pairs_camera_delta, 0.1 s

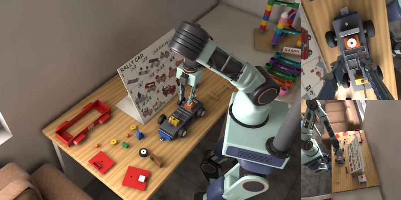R 165 -9 1407, -1 68 73, 77 47 -42, 32. Base. Camera 1138, 1 -69 -73

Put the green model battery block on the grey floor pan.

position x=-44 y=+11 z=-33 rotation rx=+0.0 ry=-0.7 rz=-0.7 grip=+5
